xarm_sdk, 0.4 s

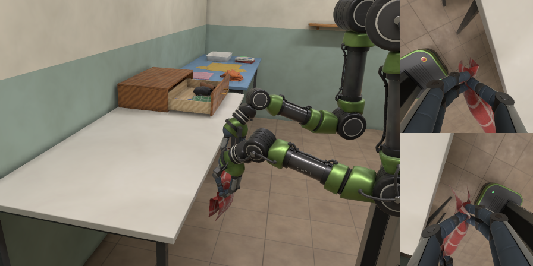R 437 -107 103, 3 2 -100, -87 -48 -4, 0, tips 0 -7 146, 12 6 147, -12 5 147. L 437 78 69, 19 -11 -97, 83 -51 22, 0, tips 0 10 145, 12 -2 145, -12 -2 147. Base. Camera 311 1011 642, 20 -91 -37, -97 -23 3
right.set_servo_cartesian([437.3, -106.6, 103.4, -177.8, 0.1, -61.1])
right.set_gripper_position(0)
right.move_thumb(0.0, -7.5, 145.5)
right.move_index(11.5, 6.0, 147.0)
right.move_middle(-11.5, 5.2, 147.0)
left.set_servo_cartesian([437.0, 78.4, 69.0, 167.1, -0.2, 58.2])
left.set_gripper_position(0)
left.move_thumb(0.0, 10.0, 144.6)
left.move_index(11.5, -2.2, 145.1)
left.move_middle(-11.5, -1.6, 146.7)
base.move(0.0, 0.0, 0.0)

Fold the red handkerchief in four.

right.set_servo_cartesian([444.7, -106.8, 54.1, -178.1, 0.1, -61.2])
right.set_gripper_position(2)
right.move_thumb(0.0, 3.6, 140.2)
right.move_index(11.5, -2.2, 143.6)
right.move_middle(-11.5, -3.4, 143.6)
left.set_servo_cartesian([468.6, 77.8, 52.9, 170.1, -0.2, 59.9])
left.set_gripper_position(2)
left.move_thumb(0.0, 0.2, 140.2)
left.move_index(11.5, 3.2, 142.6)
left.move_middle(-11.5, 7.1, 141.9)
base.move(-0.2, 0.0, 0.0)
